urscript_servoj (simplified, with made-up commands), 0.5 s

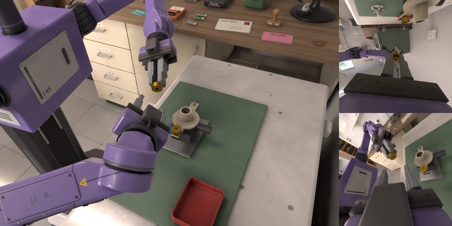R joints 95 52 94 86 133 92 112, 504 -109 195, -27 90 -34, 84 4 -54, 46. L joints 113 55 72 123 140 9 118, 483 -13 193, 34 -92 -20, 91 27 31, 15. Torso joints 630. Camera 704 -459 582, -28 64 -71, 94 35 -5
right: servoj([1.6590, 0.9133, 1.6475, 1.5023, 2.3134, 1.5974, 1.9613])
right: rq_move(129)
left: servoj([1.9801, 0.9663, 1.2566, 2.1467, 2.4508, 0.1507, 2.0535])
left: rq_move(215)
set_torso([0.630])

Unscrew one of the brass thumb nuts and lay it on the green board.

right: servoj([1.4596, 0.9180, 1.7349, 1.5582, 2.6187, 1.4672, 1.8443])
left: servoj([1.4672, 0.9486, 1.6898, 2.1334, 2.4885, 0.1278, 1.8122])
left: rq_move(255)
